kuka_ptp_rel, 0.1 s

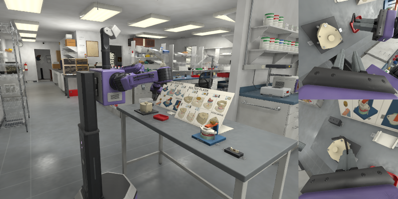R joints 112 56 65 126 81 44 20, 464 -62 165, 29 58 -76, 65 -70 -28, 5. L joints 95 50 98 116 -37 -86 -118, 407 46 233, -14 -54 -83, -43 -73 54, 26. Torso joints 775. Base. Camera -401 -1299 471, 53 82 -22, 84 -54 1

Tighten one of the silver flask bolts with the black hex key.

R: PTP_REL {A1 -0.96, A2 0.15, A3 2.23, A4 -0.61, A5 5.60, A6 2.68, A7 -14.30}
R: GRIP(0.1)
L: PTP_REL {A1 0.31, A2 1.12, A3 0.05, A4 1.00, A5 -0.85, A6 3.38, A7 3.23}
